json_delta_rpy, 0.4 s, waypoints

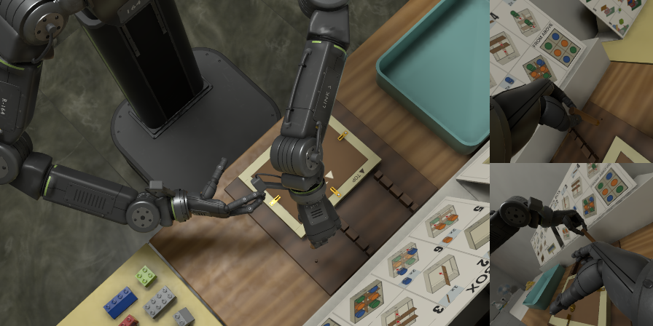R 442 -119 149, -5 100 0, 100 5 0, 81, tips 13 -10 103, 18 89 104, 3 90 105, -11 90 102, -24 88 86. L 623 -101 158, 1 0 -100, -93 38 -1, 4, tips 13 -28 104, 13 -50 105, 5 -38 54, -8 -35 49, -18 -34 44. Base. Camera 860 -317 1457, -31 16 -94, 68 73 -10

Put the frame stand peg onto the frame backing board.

{"right": {"position": {"x": -0.1, "y": 0.4, "z": 0.1}, "rotation": {"roll": -0.1, "pitch": 0.0, "yaw": 0.0}, "thumb": {"thumb_x": 0.0, "thumb_y": 0.1, "thumb_z": 0.0}, "index": {"index_x": 0.0, "index_y": -0.1, "index_z": 0.0}, "ring": {"ring_x": 0.0, "ring_y": -0.1, "ring_z": 0.0}}, "left": {"position": {"x": -147.8, "y": 98.5, "z": 1.2}, "rotation": {"roll": -0.1, "pitch": 0.2, "yaw": 25.5}, "grip": 0.00, "thumb": {"thumb_x": 0.8, "thumb_y": -6.8, "thumb_z": -1.8}, "index": {"index_x": 0.9, "index_y": 6.4, "index_z": -1.9}, "middle": {"middle_x": 0.0, "middle_y": -0.1, "middle_z": 0.0}, "ring": {"ring_x": 0.0, "ring_y": -0.3, "ring_z": -0.4}, "little": {"little_x": 0.2, "little_y": 0.0, "little_z": -0.1}}, "base": {"forward": 0.1, "left": 0.0, "turn_left": 0.0}}
